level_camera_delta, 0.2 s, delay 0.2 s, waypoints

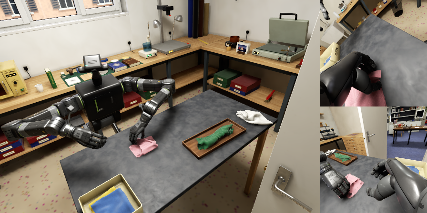R -346 636 731, 58 69 43, 71 -17 -68, 38, tips 15 20 124, 21 73 125, 4 73 125, -12 74 122, -27 75 109. L -200 802 890, 0 100 0, 85 0 52, 42, tips 15 -18 124, 21 -75 125, 4 -75 125, -12 -76 122, -28 -78 109. Base. Camera 823, -4 54 84, 100 8 0

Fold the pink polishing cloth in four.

R500500500500500501499t500500500i500500500m500500500r500500500l500500500 L500500500500500500487t500493500i500508500m500508500r500509500l500509500 B500500500
